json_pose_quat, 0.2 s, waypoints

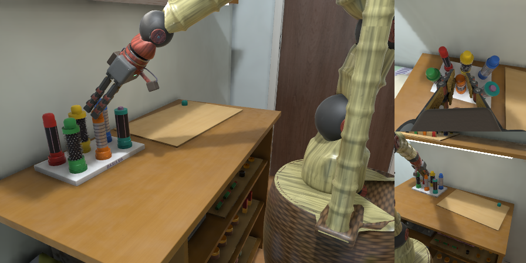R 587 338 172, 63 26 -73, 39 -92 1, 28. Camera -101 790 390, 57 -74 -36, -80 -60 -1
{"arm": {"position": [0.587, 0.338, 0.172], "rotation": [0.067, -0.911, -0.185, -0.361], "gripper": 0.028}}

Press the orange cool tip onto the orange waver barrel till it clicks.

{"arm": {"position": [0.587, 0.339, 0.167], "rotation": [0.063, -0.916, -0.186, -0.349], "gripper": 0.016}}
